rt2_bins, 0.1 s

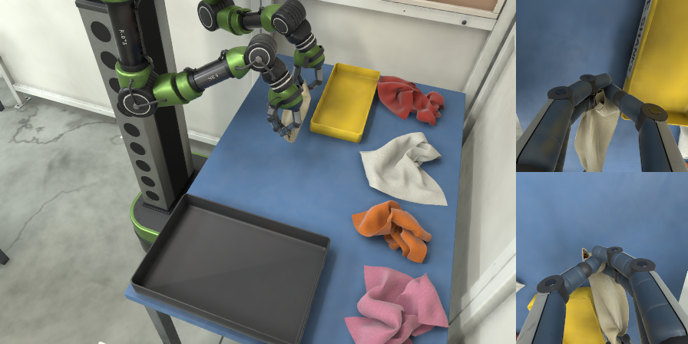R 422 -127 108, -2 0 -100, -100 6 2, 0, tips 0 -7 145, 12 -3 145, -12 4 147. L 420 92 91, -2 0 -100, 100 5 -2, 0, tips 0 7 145, 12 2 146, -12 -5 147. Base. Camera 665 -932 892, -24 61 -75, 93 37 0

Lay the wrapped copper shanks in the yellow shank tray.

0 131 133 128 128 128 128 255 128 128 128 128 128 128 128 128 128 131 133 128 128 127 130 255 128 128 128 128 128 128 128 128 128 128 128 128
